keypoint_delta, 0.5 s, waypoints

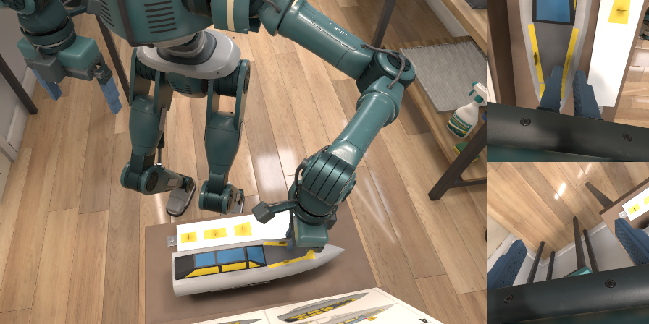R -285 461 465, 0 100 0, 96 0 -29, 110. L 85 645 277, -14 99 -2, -1 2 100, 15. Base. Camera 743, -1 82 58, 100 1 0

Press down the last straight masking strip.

R500500500 L502506506
